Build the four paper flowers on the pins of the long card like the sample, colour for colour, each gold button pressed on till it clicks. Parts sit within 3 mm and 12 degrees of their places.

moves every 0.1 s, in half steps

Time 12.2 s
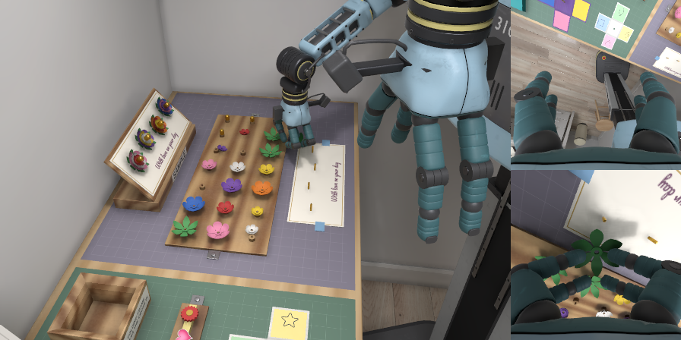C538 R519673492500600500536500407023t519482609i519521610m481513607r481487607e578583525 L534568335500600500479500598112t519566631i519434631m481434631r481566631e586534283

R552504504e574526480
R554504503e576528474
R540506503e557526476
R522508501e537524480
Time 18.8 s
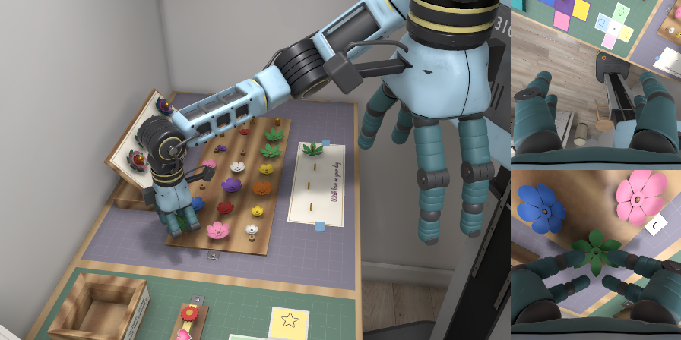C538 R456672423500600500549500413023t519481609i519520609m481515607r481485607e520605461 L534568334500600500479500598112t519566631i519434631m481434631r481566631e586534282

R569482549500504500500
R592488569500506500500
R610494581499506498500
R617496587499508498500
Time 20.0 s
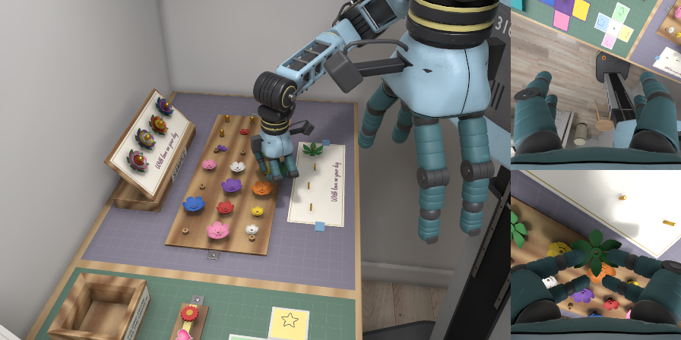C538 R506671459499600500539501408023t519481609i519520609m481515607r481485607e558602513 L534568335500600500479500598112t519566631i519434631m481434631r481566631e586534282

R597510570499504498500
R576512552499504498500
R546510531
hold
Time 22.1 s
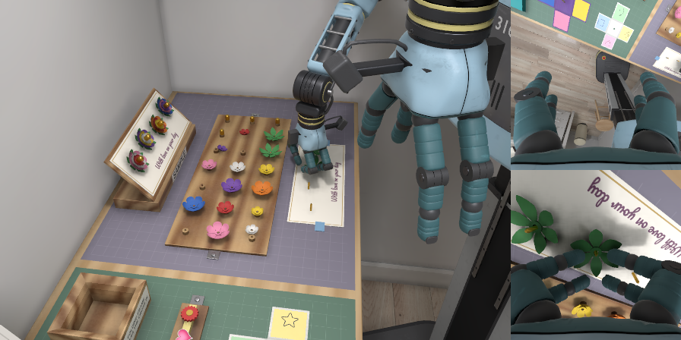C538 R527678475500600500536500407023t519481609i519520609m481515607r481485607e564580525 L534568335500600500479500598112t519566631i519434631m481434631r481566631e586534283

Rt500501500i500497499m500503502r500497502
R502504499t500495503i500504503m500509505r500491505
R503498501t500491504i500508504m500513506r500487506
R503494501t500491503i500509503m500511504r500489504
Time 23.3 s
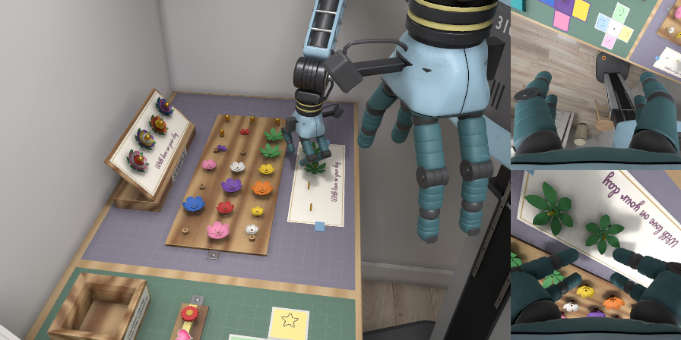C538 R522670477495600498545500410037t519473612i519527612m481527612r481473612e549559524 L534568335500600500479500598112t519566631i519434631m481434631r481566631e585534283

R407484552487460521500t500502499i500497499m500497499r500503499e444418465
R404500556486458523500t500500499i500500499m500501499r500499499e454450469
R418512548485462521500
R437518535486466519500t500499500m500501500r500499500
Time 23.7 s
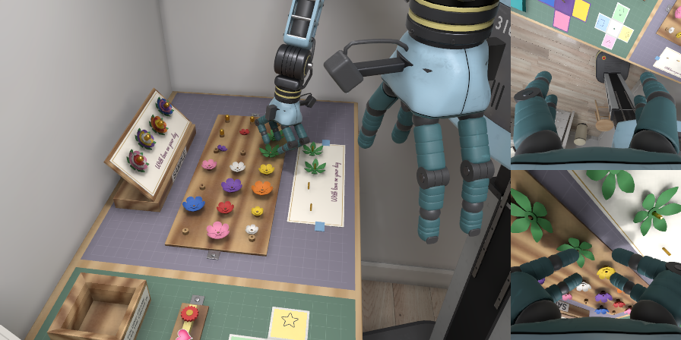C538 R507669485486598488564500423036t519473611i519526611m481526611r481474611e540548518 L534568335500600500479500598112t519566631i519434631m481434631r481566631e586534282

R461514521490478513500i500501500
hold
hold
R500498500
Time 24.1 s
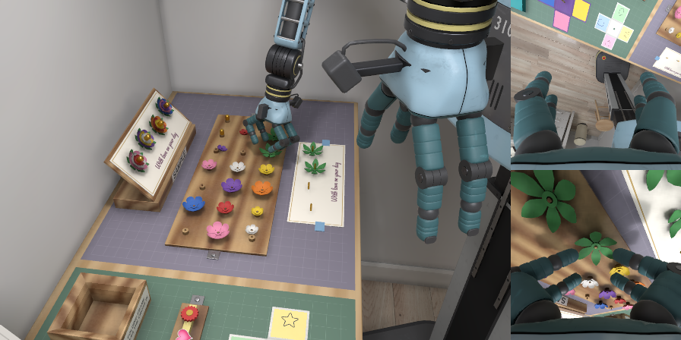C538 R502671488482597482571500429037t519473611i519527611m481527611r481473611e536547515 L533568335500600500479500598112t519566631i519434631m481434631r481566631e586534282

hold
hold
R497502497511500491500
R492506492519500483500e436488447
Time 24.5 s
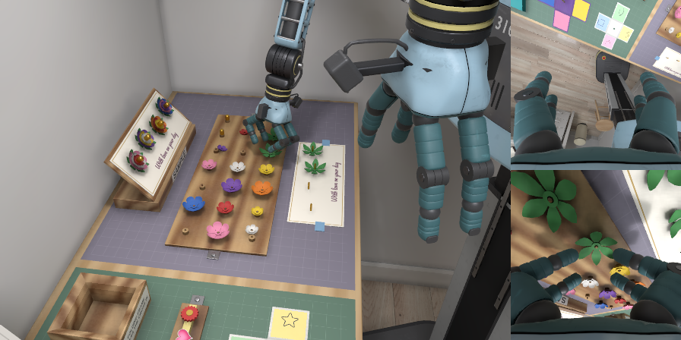C538 R502671488482597483571500429037t519473611i519527611m481527611r481473611e535547515 L534568335500600500479500598112t519566631i519434631m481434631r481566631e586534282

R493514490516498482500e440498451
R495520489511500489500
R500522494
R501522497502500499500
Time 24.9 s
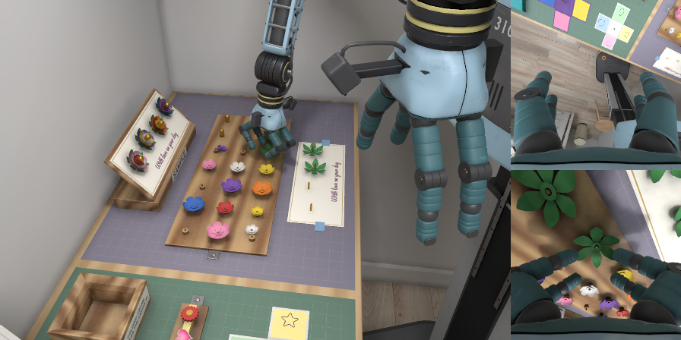C538 R500674486490599491571500430037t519473611i519527611m481527611r481473611e528548509 L533568334500600500479500598112t519566631i519434631m481434631r481566631e586534282

R502516499
R502512499t500504498i500496498m500496498r500504498
Rt500510498i500490498m500490498r500510498
R501504497t500510498
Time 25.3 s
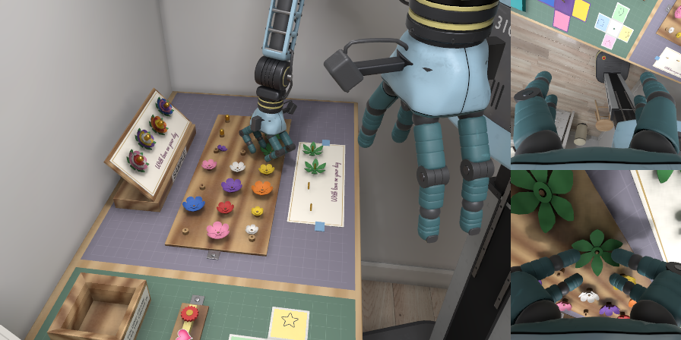C538 R501676486490599491571500430034t519475610i519525610m481525611r481475611e527551510 L534568335500600500479500598112t519566631i519434631m481434631r481566631e586534282

Rt500506499i500494499m500494499r500506499
R502502499t500505499i500494499m500495499r500505499
R503498501t500502499i500496498m500498499r500502499
R503490501t500504498i500494496m500496497r500504497
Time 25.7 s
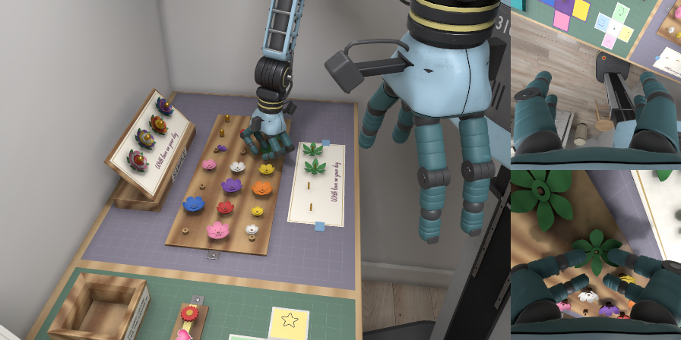C538 R501677486490599491571500430023t519482609i519521610m481516609r481484609e527551510 L534568335500600500479500598112t519566631i519434631m481434631r481566631e586534282

R502478499i500493496m500496498r500504498
R502462499m500497498r500503498
R506448493e508452494
R512438486e511444491
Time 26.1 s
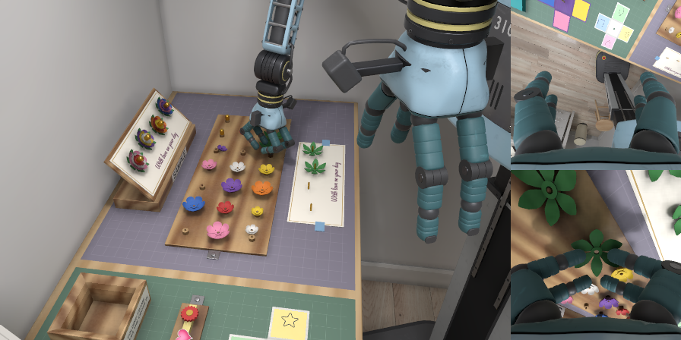C538 R500673486490599491571500430023t519481609i519521610m481513607r481487607e529546510 L533568335500600500479500598112t519566631i519434631m481434631r481566631e586534282

R514432481e512438486
R514434481
R511452485
hold
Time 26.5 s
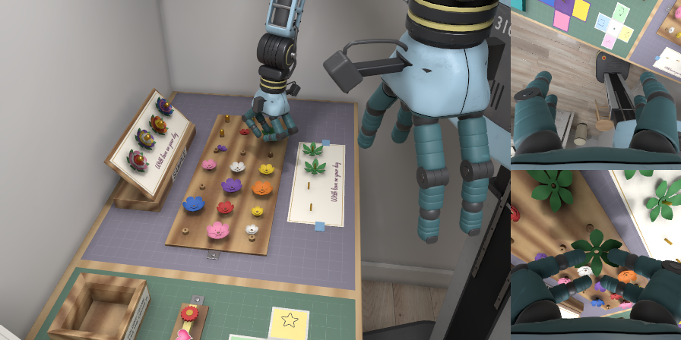C538 R502661483490599491571501430023t519481609i519521610m481513607r481487607e531537508 L534568335500600500479500598112t519566631i519434631m481434631r481566631e586534282

hold
hold
hold
hold
Re506506508
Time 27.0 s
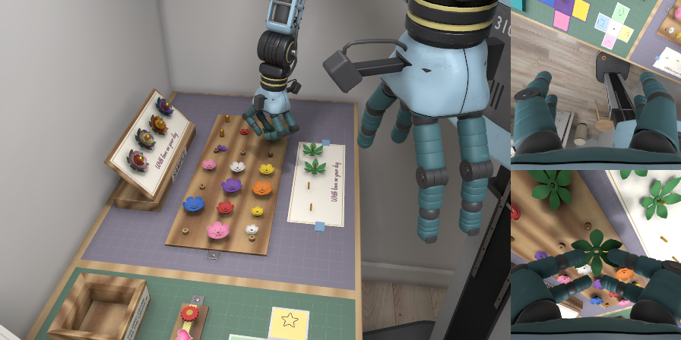C538 R502660483490599491571500430023t519481609i519521610m481513607r481487607e531536508 L534568335500600500479500598112t519566631i519434631m481434631r481566631e586534282

Re518514521
Re522518527
hold
hold
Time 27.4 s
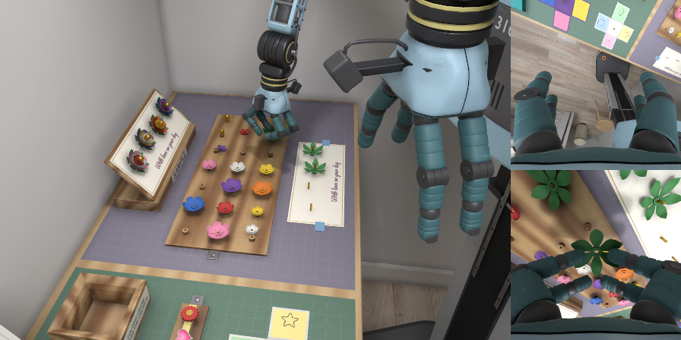C538 R503660483490599491571500430023t519481609i519521610m481513607r481487607e534538511 L534568335500600500479500598112t519566631i519434631m481434631r481566631e586534282

hold
hold
hold
R504500498
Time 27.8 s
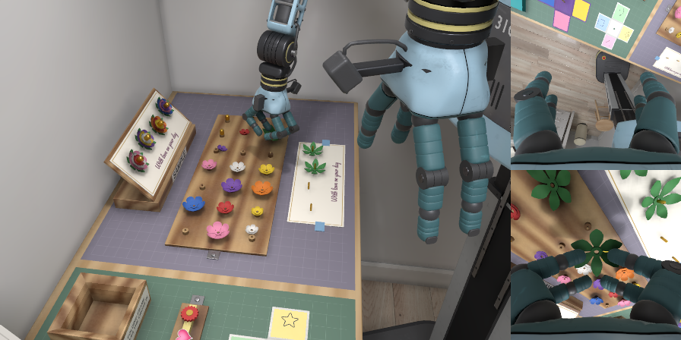C538 R502660483490599491571500430023t519481609i519521610m481513607r481487607e534538512 L534568335500600500479500598112t519566631i519434631m481434631r481566631e586534282

R509504496499502498500e510514513
R517508493e522528526
R525514487500504496500e537546541
R532518482500504494500e549566549
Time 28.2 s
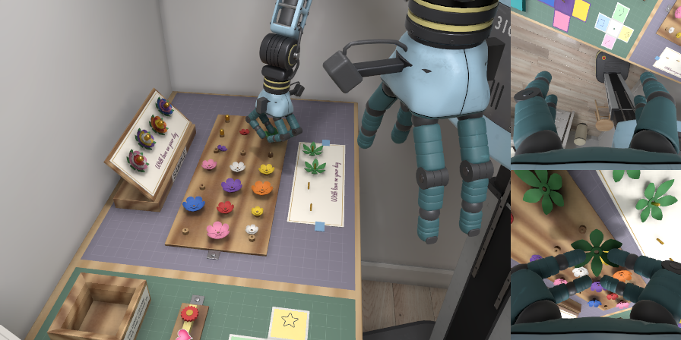C538 R504662482491599491570499429023t519481609i519521610m481513607r481487607e537541515 L534568335500600500479500598112t519566631i519434631m481434631r481566631e586534282

R534520477501506493500e562588554
R531520472501508493500e573604554
R528520464502510495500e584622545
R522516460503514497500e588638532
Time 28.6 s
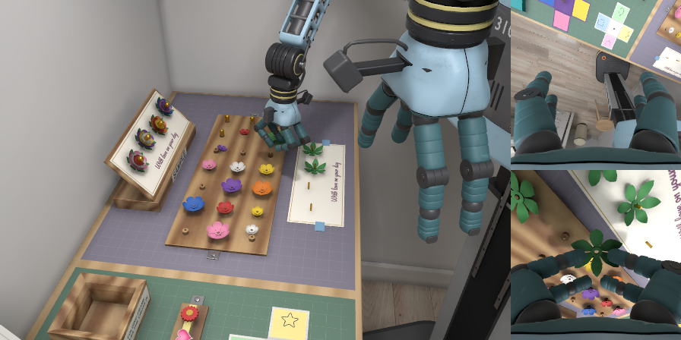C538 R510666477496600491567497426023t519481609i519521610m481513607r481487607e548557524 L534568335500600500479500598112t519566631i519434631m481434631r481566631e586534283

R518512460504516498500e594650517
R511504460504520500500e596656496
R510500463506524500500e592656476
R509494466508528499500e584648458
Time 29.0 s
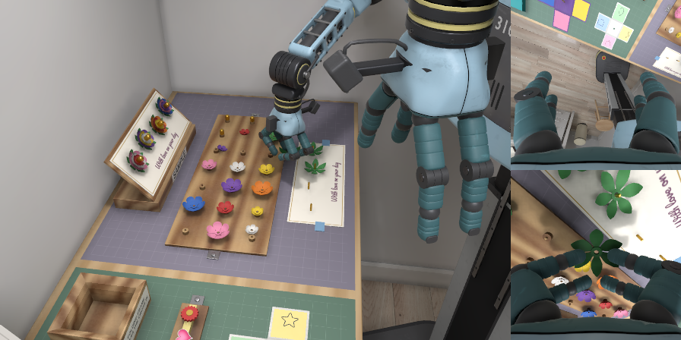C538 R512667471495600495558498419023t519481609i519521610m481513607r481487607e563581525 L534568335500600500479500598112t519566631i519434631m481434631r481566631e586534282

R511492469507530497500e572636444
R512490471507530495500e561622435
R514490477506528493500e550602433
R514488481504526494500e538582436
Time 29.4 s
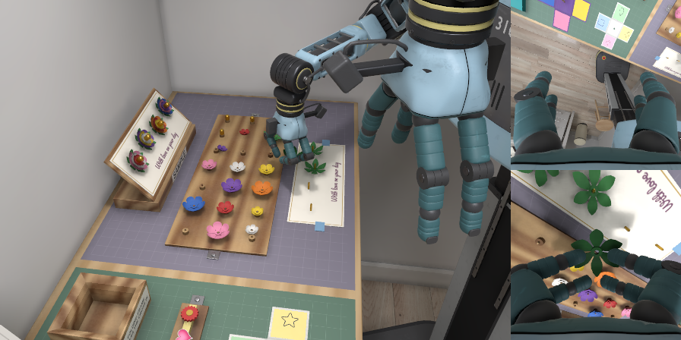C538 R513665467498600499544500410023t519481609i519521610m481513607r481487607e574602515 L534568335500600500479500598112t519566631i519434631m481434631r481566631e586534283

R513490486504520494500e528560447
R509492490503514497500e517540463
R507496495
hold
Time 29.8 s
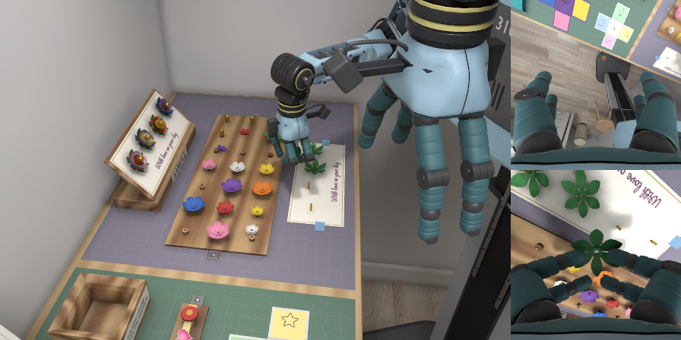C538 R515664465500600500537500407023t519481609i519521610m481513607r481487607e578610508 L534568335500600500479500598112t519566631i519434631m481434631r481566631e586534283

hold
hold
R511512491
R518524481
R526534474
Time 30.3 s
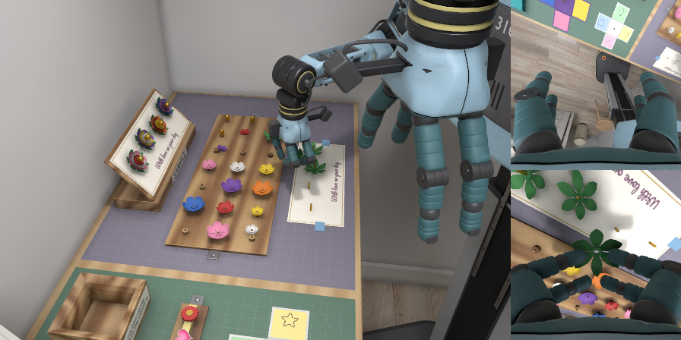C538 R516666464500600500537500407023t519481609i519521610m481513607r481487607e579610508 L534568335500600500479500598112t519566631i519434631m481434631r481566631e586534282

R529536470499500498500
R529536470
R527536471
R519530479
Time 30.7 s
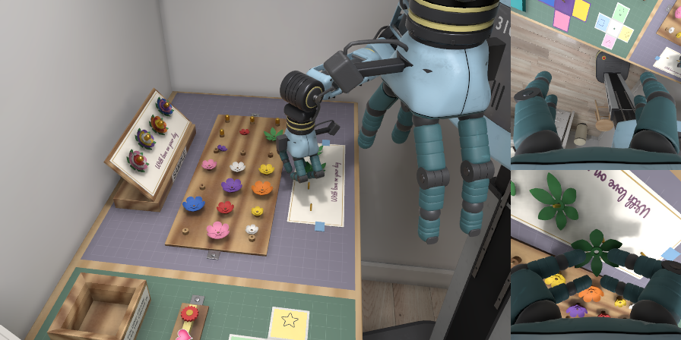C538 R520671460501600500537500407023t519481609i519521610m481513607r481487607e580612505 L534568335500600500479500598112t519566631i519434631m481434631r481566631e586534283

R512522488
R505514496
R502510499
R502510499
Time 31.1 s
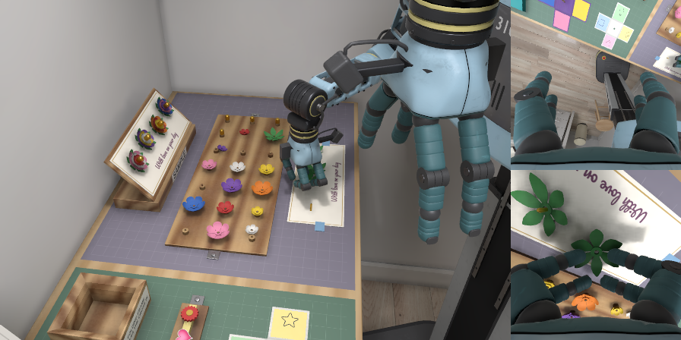C538 R521675458501600500537500407023t519481609i519521610m481513607r481487607e581613504 L534568335500600500479500598112t519566631i519434631m481434631r481566631e586534283

R503512501
R503516501
R503518501
R502520499
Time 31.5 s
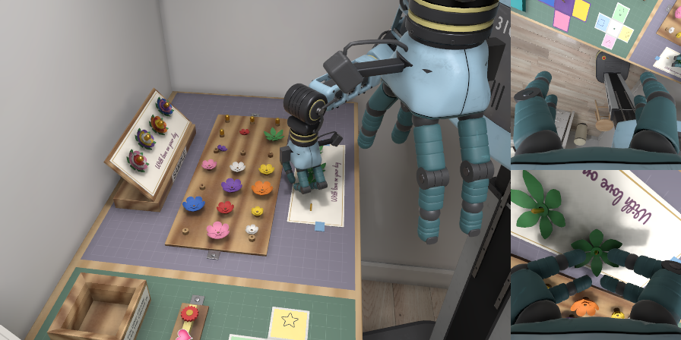C538 R521677458501600500537500407023t519481609i519521610m481513607r481487607e581613504 L534568335500600500479500598112t519566631i519434631m481434631r481566631e586534283

R502518499
Rt500501499i500497498m500504502r500496502
Rt500494502i500503501m500511505r500489505
R501496502t500490504i500508503m500515506r500485506
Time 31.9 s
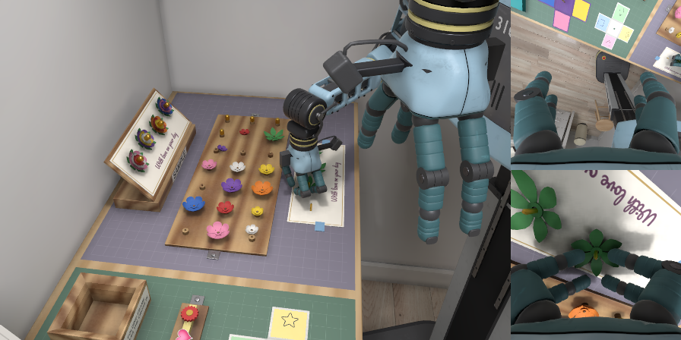C538 R521680457501600500537500407025t519480610i519521610m481516608r481484608e581614503 L534568335500600500479500598112t519566631i519434631m481434631r481566631e586534283

R501494502t500490504i500509504m500513505r500487505
R501490502i500507503
R502486499i500503501
R502472499
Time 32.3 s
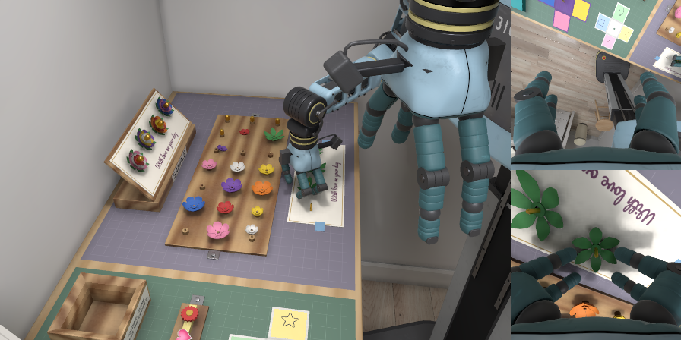C538 R521679458501600500537500407042t519471614i519529613m481528613r481472613e581613504 L534568335500600500479500598112t519566631i519434631m481434631r481566631e586534283

R502458504t500501499
R494456518500498500500t500503499i500496499m500496499r500504499
R488464538500494500500t500503498i500498498m500498498r500502498
R476476567500488500500t500502500i500497499m500497499r500503499
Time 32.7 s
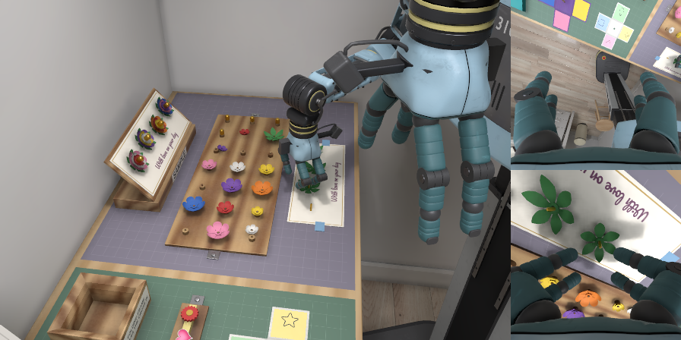C538 R521673459500600500537500407039t519472613i519528613m481528613r481472613e581611506 L534568335500600500479500598112t519566631i519434631m481434631r481566631e586534283

R467486592500484500500t500500499i500500499m500500499r500500499
R460492610500482500500t500501499i500498499m500498499r500502499
R456496616500480500500t500499500i500501500m500501500r500499500
R457498618501480502500t500501500i500497499m500498499r500502499
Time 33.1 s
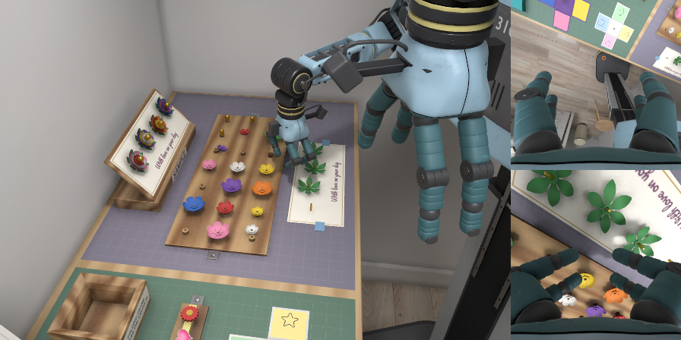C538 R514670476501600499546499411036t519473612i519526612m481526612r481474612e580604513 L534568335500600500479500598112t519566631i519434631m481434631r481566631e586534282

R457498618503480501500t500500499i500501500m500501500r500499500
R457498618503480501500
R458500616503482501500
R465502597501484502500i500501500r500499500
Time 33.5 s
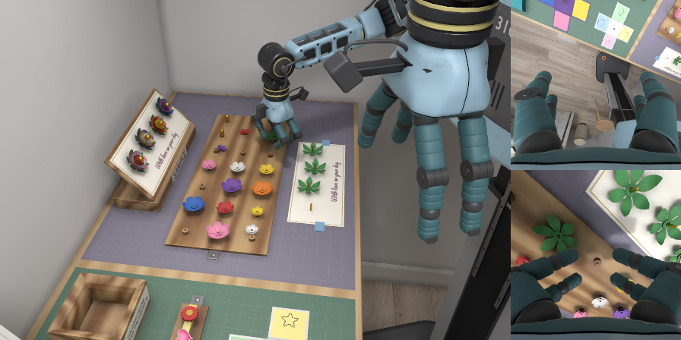C538 R507670495501600500556499417037t519474611i519527612m481526611r481474611e578598517 L534568335500600500479500598112t519566631i519434631m481434631r481566631e586534282

R476502576501488502500
R485500546
hold
hold
